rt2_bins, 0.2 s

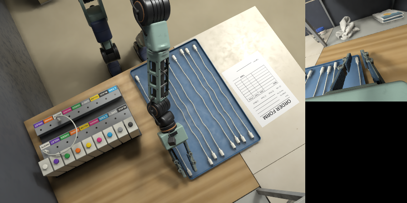R 867 -86 57, 89 1 -45, 1 -100 0, 36. Base. Camera 827 -225 1160, -23 12 -96, 45 89 0

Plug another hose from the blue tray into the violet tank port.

0 128 129 126 121 128 128 225 128 128 128
